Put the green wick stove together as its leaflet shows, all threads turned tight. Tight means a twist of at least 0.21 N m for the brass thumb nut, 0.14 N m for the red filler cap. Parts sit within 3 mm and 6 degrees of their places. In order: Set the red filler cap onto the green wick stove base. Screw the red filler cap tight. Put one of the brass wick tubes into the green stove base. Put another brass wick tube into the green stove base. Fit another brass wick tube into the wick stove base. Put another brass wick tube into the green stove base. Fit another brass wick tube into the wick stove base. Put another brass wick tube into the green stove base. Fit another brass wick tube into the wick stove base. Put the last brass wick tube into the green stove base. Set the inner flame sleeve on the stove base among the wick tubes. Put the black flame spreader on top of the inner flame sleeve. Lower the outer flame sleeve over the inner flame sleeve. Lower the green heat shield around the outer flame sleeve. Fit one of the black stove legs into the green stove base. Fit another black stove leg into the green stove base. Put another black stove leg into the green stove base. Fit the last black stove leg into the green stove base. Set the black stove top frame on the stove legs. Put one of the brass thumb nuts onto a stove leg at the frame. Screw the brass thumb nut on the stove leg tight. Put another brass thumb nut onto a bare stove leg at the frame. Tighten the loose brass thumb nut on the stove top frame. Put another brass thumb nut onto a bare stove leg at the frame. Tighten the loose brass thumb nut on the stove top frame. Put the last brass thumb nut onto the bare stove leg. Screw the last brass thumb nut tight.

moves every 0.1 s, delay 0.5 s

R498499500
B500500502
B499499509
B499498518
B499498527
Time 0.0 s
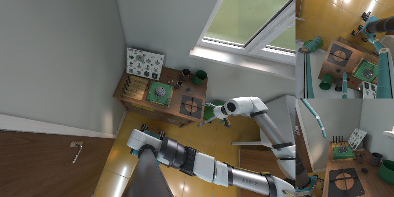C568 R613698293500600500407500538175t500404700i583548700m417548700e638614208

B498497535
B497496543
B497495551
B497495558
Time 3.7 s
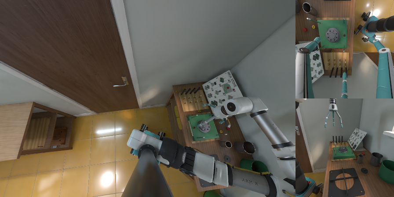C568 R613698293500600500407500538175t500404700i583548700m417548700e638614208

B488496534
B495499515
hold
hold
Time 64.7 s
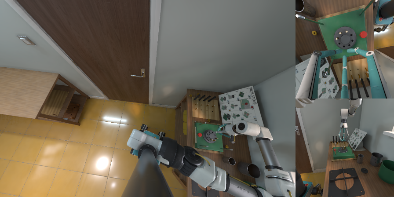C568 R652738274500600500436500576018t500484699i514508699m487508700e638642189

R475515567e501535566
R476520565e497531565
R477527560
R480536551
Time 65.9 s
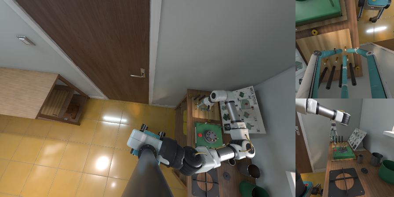C568 R631755331499600499434500575018t500484699i514508699m487508700e643678243

hold
hold
hold
hold
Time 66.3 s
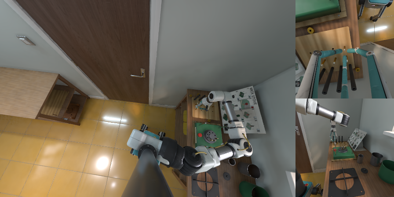C568 R631759332500600500434500575018t500484699i514508699m487508700e642680244

hold
R499506499
R498514499
R498521499
R498524500
R498523499
R498520499
R499513499
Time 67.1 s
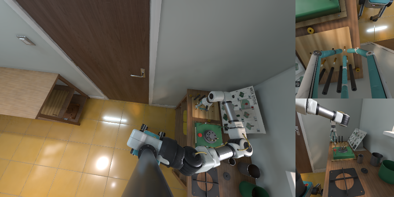C568 R631760332500600500434500575018t500484699i514508699m487508700e642680243

hold
hold
Rt500502500i498499500m503499500
Rt500505500i496497500m505497500
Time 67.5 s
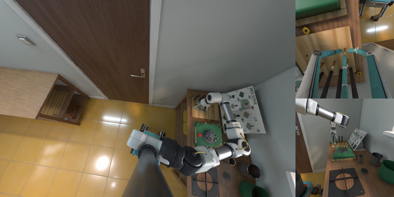C568 R631767332500600500434500575018t500484699i514508699m487508700e641683244

hold
Rt500505500i496498500m505497500
Rt500505500i496498500m505497500
Rt500505500i495498500m505497500
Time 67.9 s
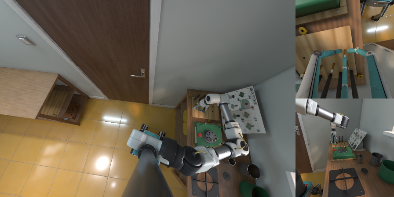C568 R631771332500600500434500575018t500484699i514508699m487508700e641684244

Rt500503499i495497498m505497498
Rt500506497i490494495m510494495
R499497500t500507497i489493495m512493494
R498488500t500508497i490494496m511494495
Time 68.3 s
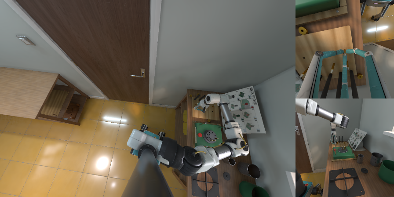C568 R631771332500600500434500575007t500490700i509505700m492504700e641684244

R498476500i490495496
R499458498500498500500
R499444495500495500500
R500434489500492500500
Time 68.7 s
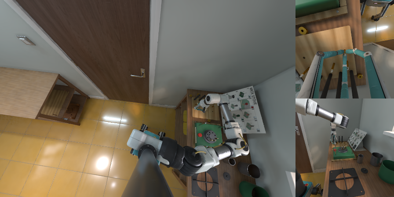C568 R631771332500600500434500575005t500491700i508505700m493504700e641684244

R501432481500491500500
R502435469499490500500
R504441458499490500500
R505451447499490500500
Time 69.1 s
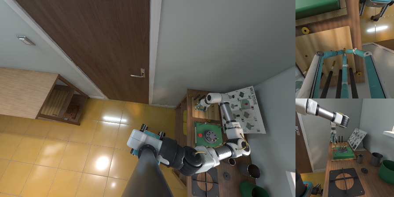C568 R631765332500600500433500575004t500491699i508504699m494504700e642682243

R505462439500490500500
R506474432499490500500
R506483429499489500500
R506490427499489501500
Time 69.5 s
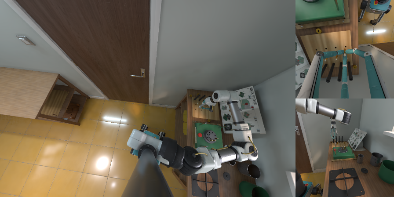C568 R632742325500600500426500567004t500491699i508504699m494504700e645672235

R507495427500489501500
R507499426500490500500
R507502427500490500500e470447430
R506505427499490500500
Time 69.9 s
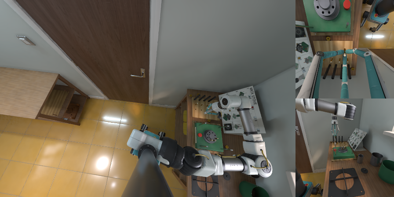C568 R634731309500600501420500560004t500491699i508504699m494504700e647664221

R506511431499490500500
R504526447499492501500
R502539466
R500542484500497500500
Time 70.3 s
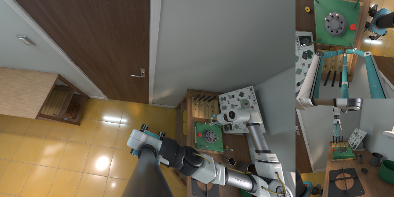C568 R637729286500600500413500549004t500491699i508504699m494504700e642650197

R500535493
R499521497
R499510499
hold
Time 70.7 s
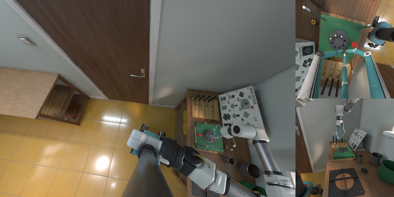C568 R640733265500600500408500540004t500491699i508504699m494504700e633635180

hold
R498499500
hold
hold
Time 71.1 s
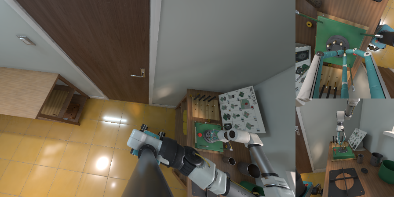C568 R640746260500600500407500537004t500491699i508504699m494504700e633635180

hold
hold
R498499501
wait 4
R499502500
R499506500
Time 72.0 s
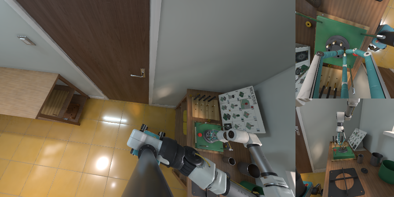C568 R640746260500600500407500537004t500491699i508504699m494504700e633635180

R499510500
R499511499
R498512499
R498513500
R498514500
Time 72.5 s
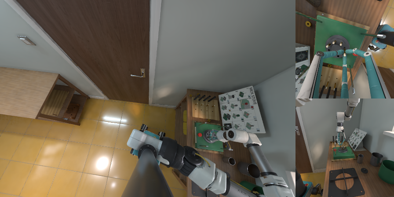C568 R640747261500600500407500537004t500491699i508504699m494504700e633635181

R499514500
R499510500
hold
hold
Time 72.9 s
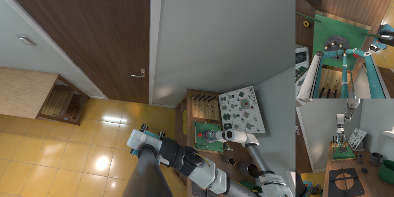C568 R640751261500600500407500537004t500491699i508504699m494504700e634636182

hold
hold
Rt500503499i495497498m505497498
Rt500499500i500500501m500500501
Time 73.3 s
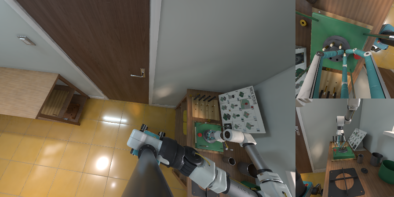C568 R640755261500600500407500537004t500491699i508504699m494504700e635638183

Ri501500500m499500500
Rt500499500i501501500m499501500
Rt500498500i502501499m498501499
Rt500497500
Rt500497500i502501500m496503500
hold
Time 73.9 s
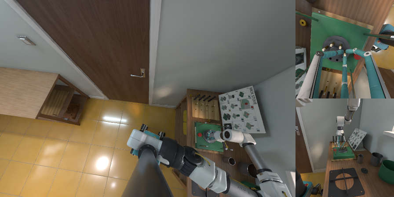C568 R640755261500600500407500537007t500490699i510505700m492504701e635638184

Ri501501500m498501500
hold
R498493500
R498483500
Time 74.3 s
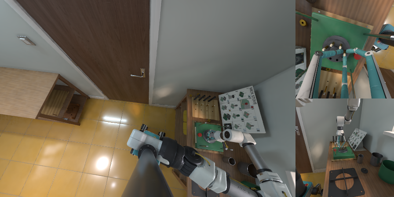C568 R640755261500600500407500537011t500487699i511506699m490505700e635638184

R499468501500499500500t500498500i501501500m498501500e492493488
R500452504500498500500
R502444514500495500500i501501500
R506446529500492500500
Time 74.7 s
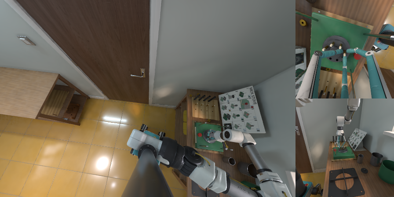C568 R640755261500600500407500537015t500486699i512507699m488507700e635638183

R511459546500489500500
R515475559500487501500
R518489566500486500500
R519497569500485500500
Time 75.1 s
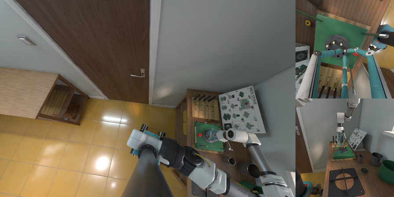C568 R640745262500600500407500536018t500484699i513508699m486508700e633636181

R518501571500485500500
R518504571500485499500e518543568
R518506571500486499500e512540568
R518508570500486499500e507534568
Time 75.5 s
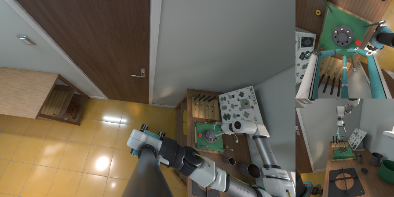C568 R644733276500600500403500525019t500484699i514508700m486508700e637641187

R517511569500486499500e503529570
R517515568500485499500
R517521566501485499500
R516527563501486499500
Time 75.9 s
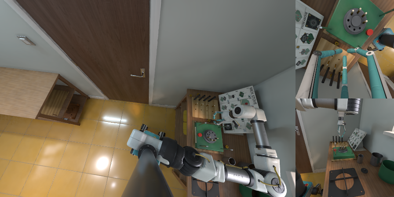C568 R651734301499600500400499506019t500484699i514508700m486508700e646660212

R515536556501487499500
R512544546501489498500
R508545532501491498500
R504540518501494498500
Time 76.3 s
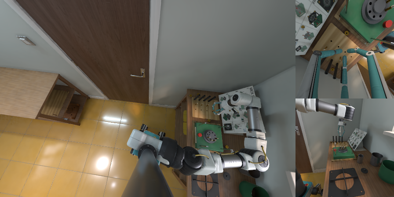C568 R656738320499600499400499492019t500484699i514508700m486508700e646667229

R501528508501496499500
R500516502
hold
hold
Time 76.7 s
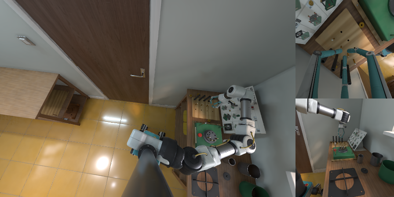C568 R661752339499600499403499477019t500484699i514508700m486508700e642675252

hold
hold
hold
hold
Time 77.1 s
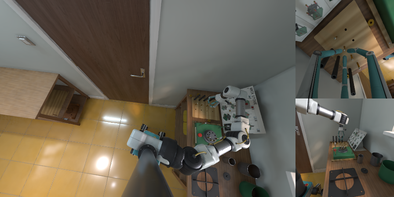C568 R662759341499600499403499474019t500484699i514508700m486508700e640678255

hold
R499498499
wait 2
R499505499
R498513500
R498521500
R498524500
R498523500
R498519499
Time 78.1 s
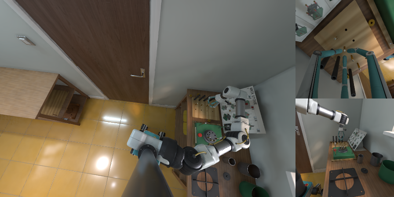C568 R662759341500600500403500474019t500484699i514508700m486508700e640678254

R499512499
R499506499
hold
Rt500503500i498498500m503498500
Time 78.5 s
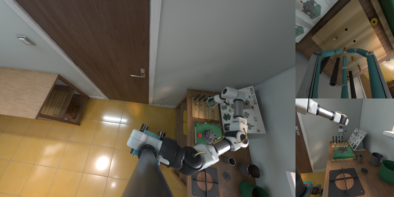C568 R662765341500600500403500474019t500484699i514508700m486508700e639680255

Rt500505500i496497500m505497500
Rt500505500i496498500m505497500
Rt500505500i495498500m505497500
Rt500505500i496498500m505497500
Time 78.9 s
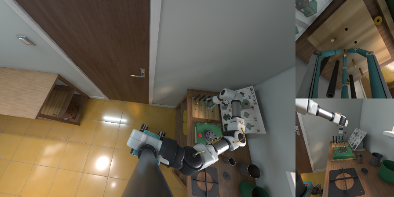C568 R662770341500600500403500474019t500484699i514508700m486508700e638682256

Rt500501500i495497500m501499500
Rt500503498i495497497m506497497
Rt500508496i490494495m511494494
R499497499m512494494
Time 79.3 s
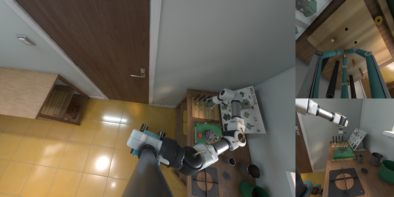C568 R662771341500600500403500474009t500489699i510506700m491505700e638682256

R498488499m511494496
R498476499i490494496
R498459497500501500500
R498447492500503500500t500507498
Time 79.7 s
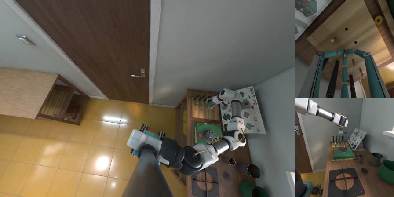C568 R662770341500600500403500474006t500490700i508505700m492504700e638682256

R498440481500505500500
R497440469500507500500
R496446456500508500500
R495454446500508500500
